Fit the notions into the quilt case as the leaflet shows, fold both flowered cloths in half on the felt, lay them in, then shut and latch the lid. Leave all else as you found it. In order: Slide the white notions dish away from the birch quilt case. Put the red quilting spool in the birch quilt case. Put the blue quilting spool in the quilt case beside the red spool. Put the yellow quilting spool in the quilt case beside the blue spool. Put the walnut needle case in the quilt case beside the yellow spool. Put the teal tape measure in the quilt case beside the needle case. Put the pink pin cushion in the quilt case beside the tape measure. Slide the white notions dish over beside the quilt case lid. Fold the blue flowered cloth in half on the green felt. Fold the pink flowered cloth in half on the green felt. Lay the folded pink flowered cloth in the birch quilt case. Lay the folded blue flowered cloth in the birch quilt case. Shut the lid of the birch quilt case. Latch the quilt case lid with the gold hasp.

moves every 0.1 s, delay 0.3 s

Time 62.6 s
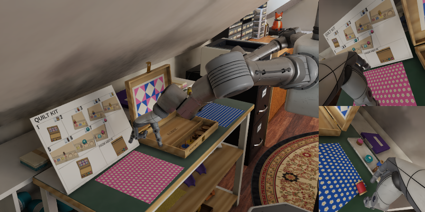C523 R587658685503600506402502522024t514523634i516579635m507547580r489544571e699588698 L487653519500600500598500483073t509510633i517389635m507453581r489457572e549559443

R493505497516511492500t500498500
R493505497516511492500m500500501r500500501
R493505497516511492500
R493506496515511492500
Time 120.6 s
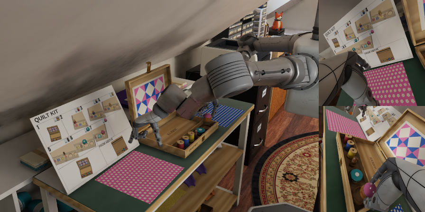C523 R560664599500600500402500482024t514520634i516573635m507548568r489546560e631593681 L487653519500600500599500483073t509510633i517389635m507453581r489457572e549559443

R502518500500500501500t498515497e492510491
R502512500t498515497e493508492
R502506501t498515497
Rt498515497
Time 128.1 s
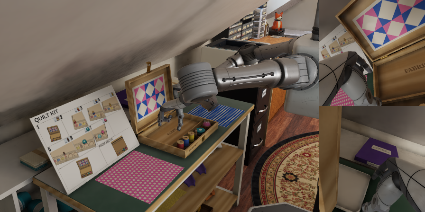C523 R516675661480595476423500563045t512509634i516593636m507547578r489544569e634605679 L514654559494600503594507466048t511493634i516406636m507453580r489456572e532572467

R558489507507499498500e527488516 L533502547501506502500
R559490507507499498500e528489514 L533502547501506502500
R559491507507500498500e528489512 L533502547501506502500
R558491508507500498500 L534502547501506502500
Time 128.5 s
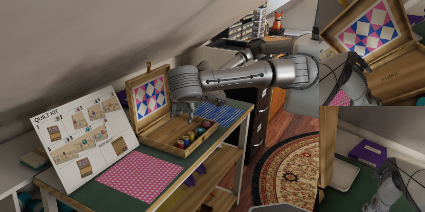C523 R535667664481597484423495563047t512508634i516594636m507547580r489543571e649599689 L528655578491599505590510458048t511493634i516406636m507453580r489456572e524580487

R559491508507500497500 L534502548501506502500e502513549
R559491507508500497500 L534502547501506502500e505508549
R558491507508500498500 L533502546501506502500
R558491507507500498500 L532502546501506502500
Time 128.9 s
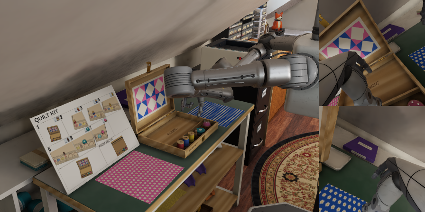C523 R558663667482598495423489563048t511507634i516595636m507547580r489544571e667594696 L541655598489599507586513450048t511493634i516406636m507453580r489456572e522587511

R552493507506500498500 L529501540501505502500e510508535
R540495505505500498500 L523501531501504501500e508502525
R525498503503500498500 L514501519e503502509
R512500502 L506501508501501500500
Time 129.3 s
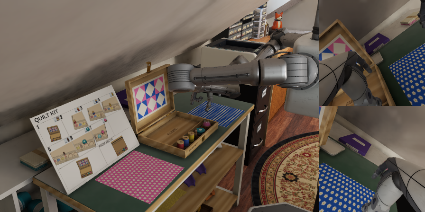C523 R582658670484599506423484561048t511507634i516595636m507547580r489544571e686588699 L555656617487599509581516443048t511493634i516406636m507453580r489456572e527591535

R504501501
hold
hold
L502500500
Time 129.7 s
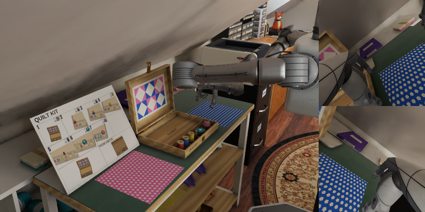C523 R593656671486598510422483560048t511507634i516595636m507547580r489544571e694585699 L561656626486598511578518440048t511493634i516406636m507453580r489456572e530592544

hold
R502501501
hold
hold
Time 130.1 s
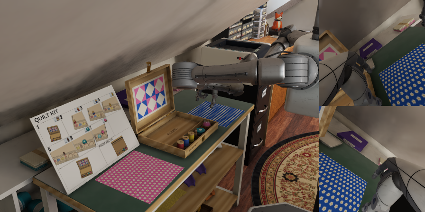C523 R593656671487599510422483560048t511507634i516595636m507547580r489544571e695585699 L561656626486598511578518440048t511493634i516406636m507453580r489456572e530592544

hold
B496500500
B484499501
B468497502
R505499498501500501500 B453494503
B443491505
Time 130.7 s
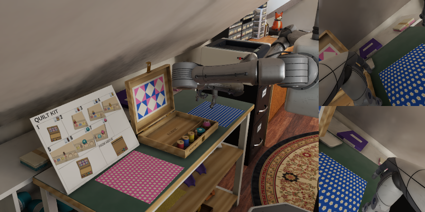C523 R594656671487599510422483560048t511507634i516595636m507547580r489544571e695585699 L562656626486598511578517440048t511493634i516405636m507453580r489456572e531592544

R506505508 B445493502
B457495501
B474498501
B491501501
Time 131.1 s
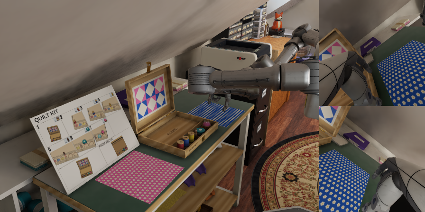C523 R611654658486598512422482559048t511507634i516595636m507547580r489544571e709585690 L579655613486598512579518441048t511493634i516405636m507453580r489456572e546592535

hold
hold
hold
hold
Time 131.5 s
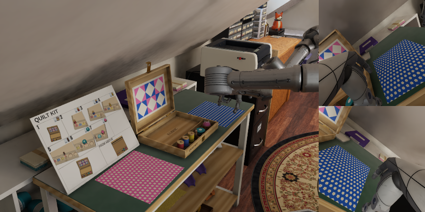C523 R618656655486598511421482559048t511507634i516595636m507547580r489544571e720586684 L587656610486598511579518441048t511493634i516405636m507453580r489456572e558592529

hold
hold
hold
hold
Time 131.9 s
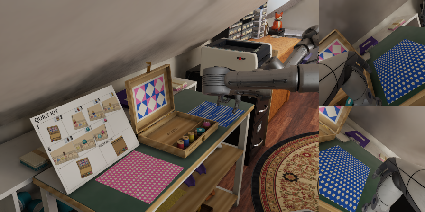C523 R618656655486598511421482559048t511507634i516595636m507547580r489544571e720585684 L587656610486598511579518441048t511493634i516405636m507453580r489456572e557592529

hold
R503502500 L503501500500500501500
R505508499503499504500 L504507499502500504500
R507515498505499508500 L506515499505499507500
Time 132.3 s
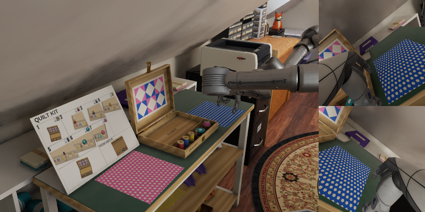C523 R618656655486598511421483559048t511507634i516595636m507547580r489544571e720586684 L586656610486598511579518441048t511493634i516405636m507453580r489456572e557592529

R510523496508499512500 L509524498508498511500
R512530494510498515500 L511529497510498515500e507532497
R513537494510498516500 L511536496510498516500e510534499
R512541495509498514500 L510540497509498514500e511535498
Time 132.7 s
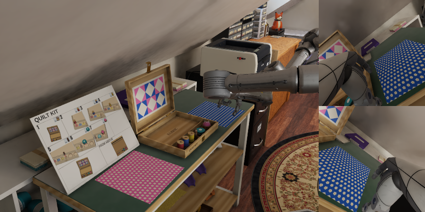C523 R619660655479597516422474557048t511507634i516595636m507547580r489544571e722589683 L587660609479597516578526443048t511493634i516405636m507453580r489456572e558596530

R508543496506499509500e488541489 L507542498506499508500e509530493
R503542498e484533491 L503541499e505523489
R501533500e485524493 L500533500e501514488
R501523500e488518495 L502523500
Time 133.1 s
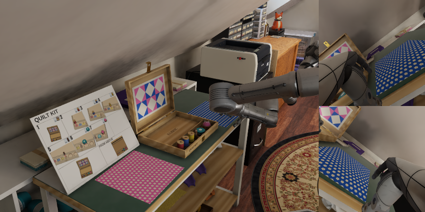C523 R623674652461588528428452550048t511507634i516595636m507547580r489544571e726606680 L591674608460587528572549450048t511493634i516405636m507453580r489456572e565611535

R505512498e491512496 L506511498
R509506496e494508497 L510506494
R511504495i500495500e495506498 L512504493
R513503494i500492501 L514502492i500508501
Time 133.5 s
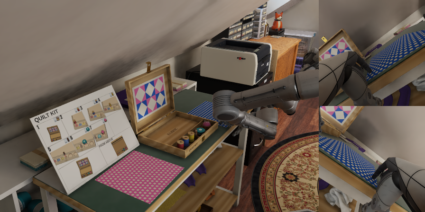C523 R624685652459586529429449549049t511507634i516597635m507547580r489544571e724615677 L591685608459586529571550451049t511493634i516403635m507453580r489456572e569620535

R514503493i501490501 L516502491i500510501
R513503493i501488501 L516502491i500512501
R512502494i501486501 L514502493499500500500i501513501
R510501495i501485501 L511501494i501514501
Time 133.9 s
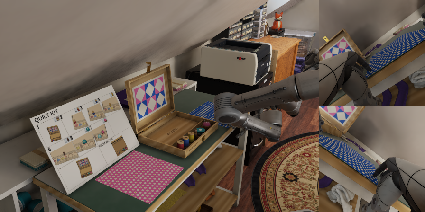C523 R627686649459586529429449549052t511507634i516602635m507547580r489544571e726616676 L595686605459586529571550451052t511493634i516398635m507453580r489456572e571622535

R507496497i501485501 L507495496i501515501e492495491
R504492499i501485500 L504490499i501515500e489490492
R502493501 L502492501i501512500
Ri500496500 L501497501500500500500i500501500
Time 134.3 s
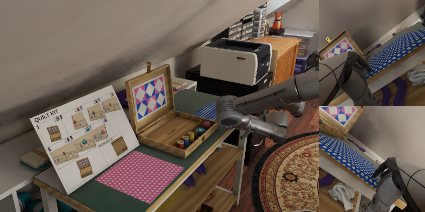C523 R631686647459586529429449549050t511507634i516598635m507547580r489544571e728617676 L600686602458586529571551451050t511493634i516401635m507453580r489456572e572625534

Ri499507500 Li499493500
Ri499509500 Li499491500
Ri500508500
Li500497500
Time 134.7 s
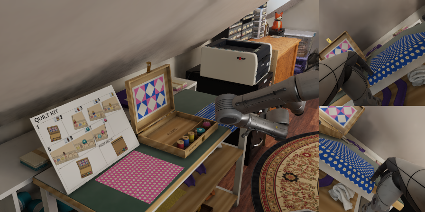C523 R632683646459587529429450550043t511507634i517585635m507547580r489544571e729615676 L601683601459587529571550451044t511493634i517414635m507453580r489456572e572624535

R500501501
L500501500
R500501501
hold
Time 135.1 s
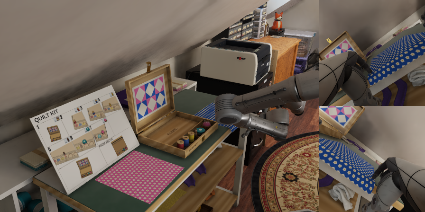C523 R632683646459587529429450550048t511507634i517594635m507547580r489544571e729615676 L600683601459587529571550451048t511493634i516406635m507453580r489456572e572624535

hold
R501501500
R501503500502500504500i500496500 L501502501502500503500t500498500i500503500
R501506501506500509500t500502500i499495500e489518494 L501505501506500509500t500497500i500505500
R501508501508500513500i499495500 L501507501508500513500t500497500i500505500e506517490
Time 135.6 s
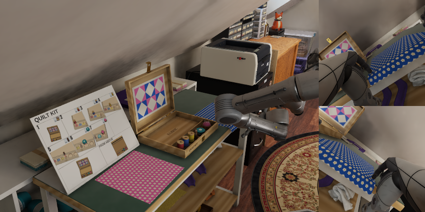C523 R631683646459587529429450550048t511507634i517594635m507547580r489544571e729615676 L600683601459587529571550451048t511493634i516406635m507453580r489456572e571624535

R500507501509500514500i500495500 L501507502509500514500t500497500i500505500e507524484
R499507501510500515500t500502500i500495500 L499507502510500514500t500497500i500505500e508527478
R498506502510500515500i500495500 L499506502510500515500i500505500e508527475
R498506503509500514500i500495500 L499505502510500515500t500498500i500505500e508525476
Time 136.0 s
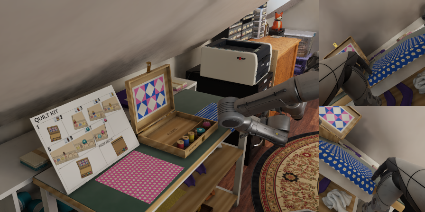C523 R631684647448578536436437545044t512509634i516589635m507547580r489544571e728619674 L600684602448578536564563456043t512491634i516411635m507453580r489456572e574628535

R498506503509500514500t500501500i500495500 L498504502510500515500t500498500i500505500e508522478
R498504502509500514500i500495500 L498504502510500514500t500498500i500505500e507519480
R498504502510500514500t500501500i500495500 L498504502509501514500t500497500i500505500e508517482
R499504502510500514500t500502500i500495500 L499503503509501514500i500505500e508516484
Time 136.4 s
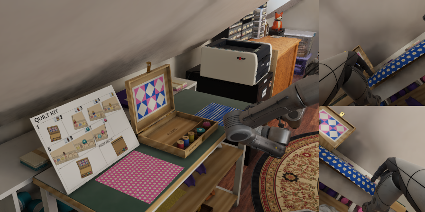C523 R629686648434560546451420534039t512510634i516583635m507547580r489544571e726628670 L598685603434559546549580466037t512488634i516417635m507453580r489456572e581640530

R499503502509500515500i500495500 L499502503510500515500t501497500i500505500e509514486
R499502502507500511500t500503500i500495500 L499501502508500511500t501496500i500505500e506511487
R499499502504500505500t501503500i500495500 L499498501504500506500t501495500i500505500
R501497500t501504500i500495500 L501497500t501495500i500506500e493501485
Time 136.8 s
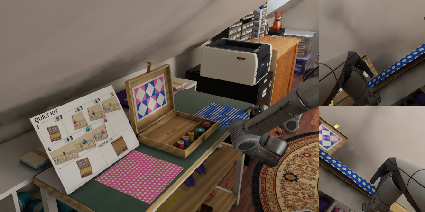C523 R628686649424538553469407521035t512512634i516577635m507547580r489544571e723636666 L597685604424538553531593478031t513485634i516423636m507453580r489456572e587648526

R503497499t501505500i500495500 L502496499t501495500i500506500e493502484
R505497498t501506500i500494500 L503497498t501495500i500506500e494502483
R506496498t501506500i500494500 L504498498t501495500i500506500e495502484
R506497497t501506500i501494500 L505499498t501495500i501506500e495502484
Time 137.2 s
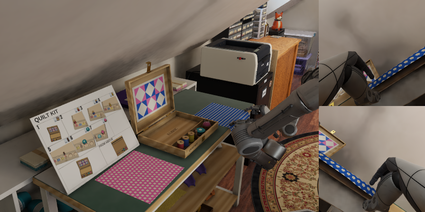C523 R627684649422529555476404516028t513515634i516571636m507547580r489544571e721639664 L596684604421529554524596484022t514479634i517429636m507453580r489456572e590651524

R506498497t501506500i501494500 L504498498t501495500i501506500e495502484
R504498498t501506500i501494500 L504498499t501495500i501506500e495502484
R503499500t501506500i500494500 Lt501495500i501506500e496503485
R501501501t501506500i501494500 Lt501495500i501506499
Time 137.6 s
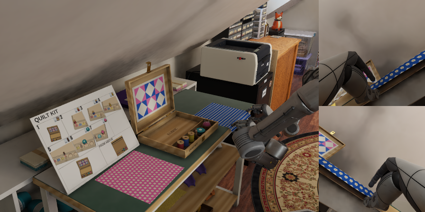C523 R629682648422529555475404516017t514523634i517564636m507547580r489544571e722638664 L597682603421529554524596484013t515473634i517437636m507453580r489456572e591653520

R500503501t501506500 L501502500t501495500i501506499e497502484
R499503501t501506500 Lt501495500i500505499e497502484
Rt501506500 L501502500t501495500
Rt501506500i499501500 Lt501495500i500499500
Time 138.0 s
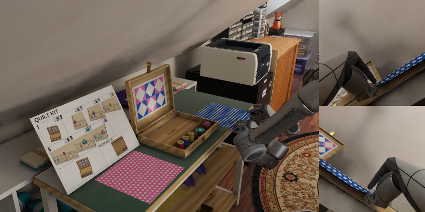C523 R630682647422529555475404516006t515530634i518557636m507547580r489544571e723638665 L598682603421529554524596484003t516467634i518444636m507453580r489456572e592655518

Rt501506500 Lt501495500i500501500
R500497501499500499500t501506500i500499500 L500497502499500499500t501495500
R498489502497500497500t501507500i500499500 L498489503498500497500t501495500e489498481
R496484504496500495500t501507499 L496484504496500494500t501494500e489499475
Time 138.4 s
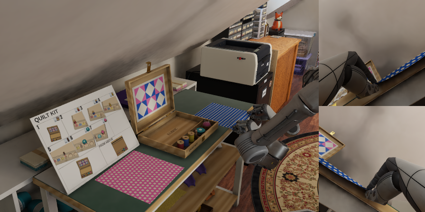C523 R629682648422529555476404516000t516537635i518553635m507547580r489544571e722638665 L598682603421529554524596484000t517462634i518446635m507453580r489456572e593656516

R493484506496500493500t501508499 L494484505495501493500t501493500e489500474
R491486507495500493500t501505498 L492486506495501492500t502492499e491500475
R490489508494500492500t502518494i503485494m500500499r500500499 L490488507495500492500t501491499i500501500e493501476
R491491508495500492500t504530487i506472486m500500496r500500497 L491490507495500493500t502482494i502514495m500500498r500500498e494499480
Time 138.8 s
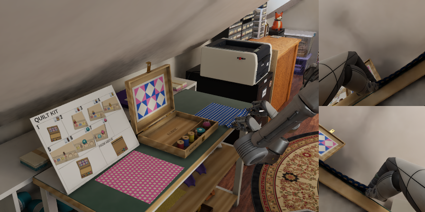C523 R628677648423536553470407520000t517540635i518554635m507547580r489544571e723634667 L597677604423536553530593479000t517460636i518445636m507453580r489456572e591656513

R493493506495500494500t505538481i507465479 L493493505496500494500t504470487i506528487m500500496r500500497
R496495505497500496500t505537481m500500497r500500497 L496495504497500496500t505460479i508537479r500500497
Rt505537482m500500497r500500497 Lt506460479m500500497r500500497
R500500501t505537482i507466480m500500497r500500497 Lt506460479m500500497r500500497
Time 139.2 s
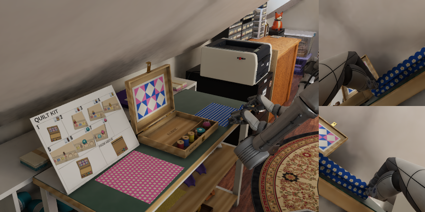C523 R624673651429549550460413528000t517542635i519554635m507547577r489544569e724626672 L593673607428549550540587472000t517457636i518444636m507453579r489456570e591657508

Rt505537482m500500497r500500497 Lt505461480m500500497r500500497
Rt505537482m500500497r500501497 Lt505461480m500500497r500499497
Rt505536482m500500497r500501497 Lt505460480m500500497r500499497
Rt505536482m500500497r500501497 Lt505460480m500500497r500499497
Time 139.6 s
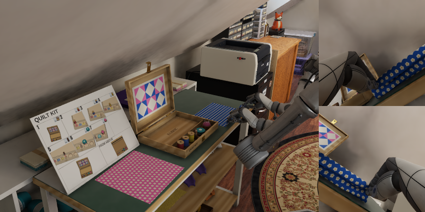C523 R623672652430551549458414529000t517543635i518553635m507547573r489544565e724624673 L592672607430552549542586470000t517457636i518445636m507453575r489456566e590657508

R500500502499500499500t505536482m500500497 L499499502499500498500t505460480m500500497r500499497
R496496504497500495500t505536482m500501498r500501498 L495495504497500495500t505460480m500500497
R491491508494500491500t505536482r500502499 L490490508495500492500t505460480m500499498r500499498
R485486511491500488500t505536482m500501499 L485486511492500488500t505460480m500499498
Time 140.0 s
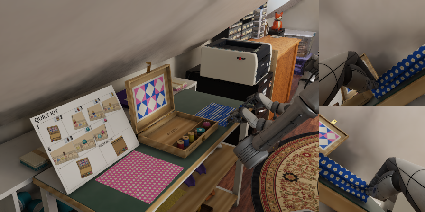C523 R623672652430552549458414529000t517543635i519553635m507548570r489545562e724624673 L592672607430552549542586470000t517457636i518445636m507453571r489455562e590657508

R483483513490500486500t505536482e486474512 L482483512490500485500t505460480
R482482514490500485500t505536482e482471512 L482482513489500484500t505460480
R482484514489500484500t505536482 L481483514489500485500t505460480
R481487514489500484500t505536482 L481486515490500485500t505460480e481483501
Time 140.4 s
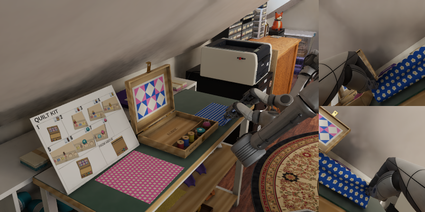C523 R618668655438565543446424538000t517543635i519554635m507549568r489547560e725618676 L587668611438566543554576463000t517457636i518445636m507452568r489454560e587655509

R481491514489500484500t505536482 L481491514490500484500t505460480e481483501
R480495514489500484500t505536482 L480495514489500484500t505460480
R481499515489500484500t505536482 L480499515489500484500t505460480
R481501515490500484500t505536482 L480501515489500485500t505460480
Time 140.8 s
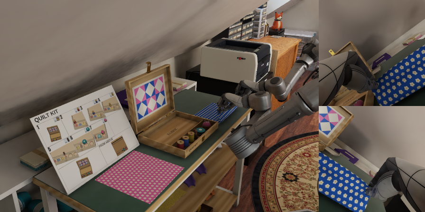C523 R610662661455584531431445548000t517543635i519554635m507549567r489547560e721604681 L579662616455584531569555452000t517457636i518445636m507452567r489454560e582649513

R480502515490500484500t504536482e459477502 L479502515490500485500t505460480
R479503515489500484500t504536482e457473501 L479502515490500484500t505460480
R480503515489501484500t504536482 L479504515490500484500t505460480
R480505515489501485500t504536482 L480505515490500485500t505460480
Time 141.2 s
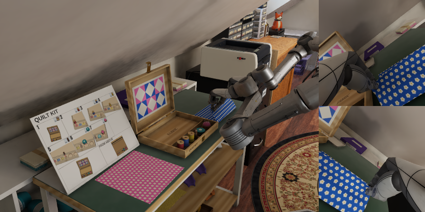C523 R603663666476596517421471554000t517543635i519554635m507549567r489547560e714594683 L571662622476596516578529445000t517457636i518445636m507452567r489454560e578643520

R482508514490500485500t504535482 L480508514490500485500t505461480
R482512513490500485500t504535482 L482511514490500486500t505461480
R483515513491501486500t504535482 L482515513491500486500t505461480e493483511
R484518512491501487500t504535482 L483517512492500487500t505460480
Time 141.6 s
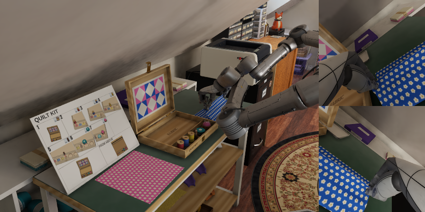C523 R595665672498600501418498557000t517544635i518554635m507549567r489547560e701584684 L563664627498600501582502443000t517457636i518445636m507452567r489454560e576635528

R484519512491500487500t504535482 L483518512492500488500t505460480
R485520512492500487500t504535482 L484520512492500488500t505461480
R486518511493500488500t504535482 L485519511492500489500t505463481
R489515508494500490500t504535482e454506478 L488516509494500491500t505463481
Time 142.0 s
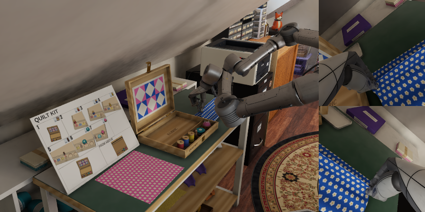C523 R588671677518597487420523556000t517544634i518554635m507549567r489547560e686581681 L556671632519597487580477444000t517457636i518445635m507452567r489454560e576627538

R493510505496500493500t504535482e466504481 L493509506496500494500t505463481
Rt504535482 L497504502t505463481
Rt504535482 L500501501t505463481
R502501500t504535482 Lt505463481
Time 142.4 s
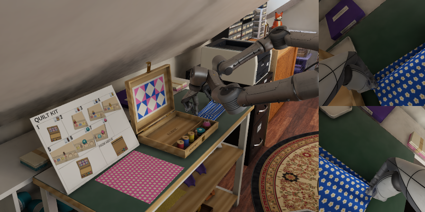C523 R583678681534591477425541552000t517544634i518554635m507549567r489547560e670584675 L550677636534591476574458448000t518455635i518446635m507452567r489454560e581619551

Rt504535482 Lt505463481
Rt504535482 Lt505463481
Rt504531485i506469483m500500501 L500501501t504467483i506531483m500500501r500500501
R503501499t499507496i501493496m500499505r500498504 L498501502t500491495i502507496m500501505r500502504
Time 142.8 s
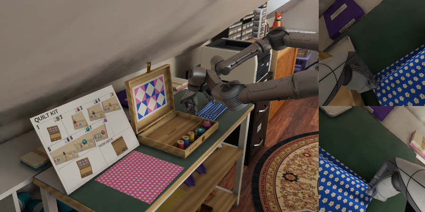C523 R582678681535591476426542552000t517544634i518554635m507549567r489547560e667584673 L550678636535591476574458448000t518455635i518446635m507452567r489454560e582617554

Rt495477501i498526502m500498508r500497508 L498500503t495523500i498474502m500499508r500501506
Rt495469501i498542501m500497509r500499508 L499500502t494536499i497461500m500501510r501503508
R501500501501500502500t494462499i499538499m500498505r500499506 L500500501501499502500t494539499i498463500m500501508r500502507
R500502502503500504500t497479499i499539498m500499503r500499504 L498502501503499505500t497520498i498464498r500501505
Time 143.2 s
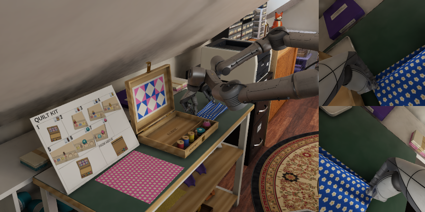C523 R583678680535591476426542552000t517543634i518555635m507548571r489545563e668584673 L549678637535591476574458448000t517456634i519445635m507452571r489455563e583616554

R498505504505500508500t499492499i499535496m500501503 L496505503505500508500t499506499i499468497
R496505505507500512500i498534497 L495505504508500511500i498469497
R496504505509500514500i498532497 L495504503509500514500i499471497
R497502504510500515500i498527497 L496501503510500515500i499475497
